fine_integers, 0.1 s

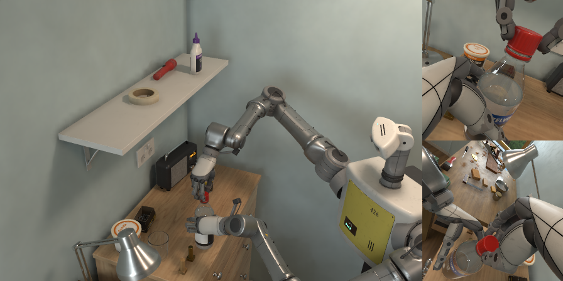R 558 -367 260, 0 0 -100, 82 57 0, 25, tips 15 28 134, 26 69 135, 6 70 135, -11 47 60. L 554 -365 133, -20 -76 -62, -97 26 0, 104, tips 9 10 133, 25 -112 135, 6 -113 135, -11 -113 131. Camera 1028 794 1211, -34 -80 -50, -92 38 2
55808,-36662,25963,14548,27839,60,2528,1488,2782,13354,2626,6904,13547,649,6957,13464,-1088,4690,6038,55408,-36497,13265,14216,-18494,6907,10370,877,993,13308,2487,-11244,13485,648,-11257,13531,-1136,-11323,13129

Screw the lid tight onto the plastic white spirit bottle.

55774,-36653,26189,14547,27835,57,1070,1488,6082,12154,2295,4933,12842,603,5530,12805,-1087,4620,6071,55373,-36488,13287,14211,-18496,6913,10370,877,987,13310,2491,-11248,13484,653,-11252,13532,-1136,-11322,13129
